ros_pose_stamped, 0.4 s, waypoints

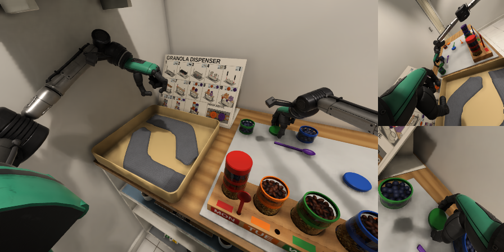R 721 -31 27, 0 1 -100, 97 26 0, 58, tips 15 10 124, 24 83 125, 6 83 126, -10 40 66, -21 40 59. L 499 385 213, 8 -23 -97, -35 90 -24, 16, tips 17 -25 106, 17 -68 108, 6 -43 74, -10 -40 66, -22 -39 59. Base. Head 29 31. Camera 139 43 439, 67 41 -61, 48 -88 -6
right_pose: {position: {x: 0.7206, y: -0.0314, z: 0.0272}, orientation: {x: -0.609, y: -0.793, z: -0.005, w: 0.004}}
right_gripper: {position: 0.0583}
right_thumb: {thumb_x: 0.0151, thumb_y: 0.0099, thumb_z: 0.1243}
right_index: {index_x: 0.0238, index_y: 0.0829, index_z: 0.1254}
right_middle: {middle_x: 0.0065, middle_y: 0.0835, middle_z: 0.1256}
right_ring: {ring_x: -0.0100, ring_y: 0.0400, ring_z: 0.0660}
right_little: {little_x: -0.0212, little_y: 0.0395, little_z: 0.0591}
left_pose: {position: {x: 0.4991, y: 0.3846, z: 0.2125}, orientation: {x: -0.182, y: 0.976, z: -0.121, w: 0.018}}
left_gripper: {position: 0.0155}
left_thumb: {thumb_x: 0.0172, thumb_y: -0.0252, thumb_z: 0.1064}
left_index: {index_x: 0.0174, index_y: -0.0683, index_z: 0.1079}
left_middle: {middle_x: 0.0058, middle_y: -0.0432, middle_z: 0.0739}
left_ring: {ring_x: -0.0095, ring_y: -0.0402, ring_z: 0.0655}
left_little: {little_x: -0.0216, little_y: -0.0389, little_z: 0.0594}
base: {forward: 0.0000, left: 0.0000, turn_left: 0.000}
head: {pan: 0.501, tilt: 0.544}

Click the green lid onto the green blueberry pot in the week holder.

right_pose: {position: {x: 0.7204, y: -0.0311, z: 0.0280}, orientation: {x: -0.619, y: -0.786, z: -0.005, w: 0.004}}
right_gripper: {position: 0.0363}
right_thumb: {thumb_x: 0.0169, thumb_y: 0.0407, thumb_z: 0.1180}
right_index: {index_x: 0.0226, index_y: 0.0668, index_z: 0.1231}
right_middle: {middle_x: 0.0060, middle_y: 0.0675, middle_z: 0.1221}
right_ring: {ring_x: -0.0100, ring_y: 0.0400, ring_z: 0.0640}
right_little: {little_x: -0.0212, little_y: 0.0395, little_z: 0.0571}
left_gripper: {position: 0.0156}
left_index: {index_x: 0.0174, index_y: -0.0683, index_z: 0.1078}
left_middle: {middle_x: 0.0058, middle_y: -0.0432, middle_z: 0.0740}
left_ring: {ring_x: -0.0095, ring_y: -0.0402, ring_z: 0.0656}
left_little: {little_x: -0.0215, little_y: -0.0388, little_z: 0.0593}
base: {forward: -0.0001, left: -0.0002, turn_left: 0.000}
